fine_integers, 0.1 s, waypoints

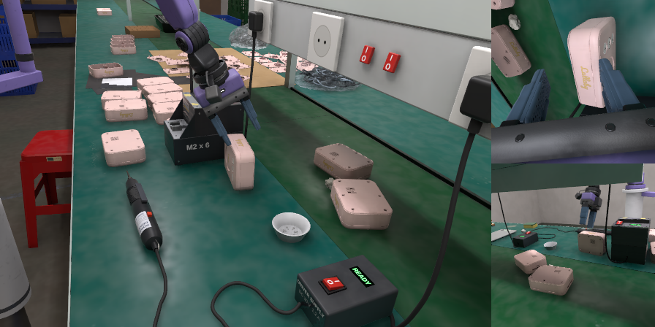R 480 307 135, 36 27 -89, -71 -54 -45, 60. Camera 755 -351 441, -32 82 -47, 92 39 4
47980,30717,13543,-24241,11993,-2917,5966

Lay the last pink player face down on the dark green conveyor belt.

47612,30563,13235,-24359,12062,-2867,5966
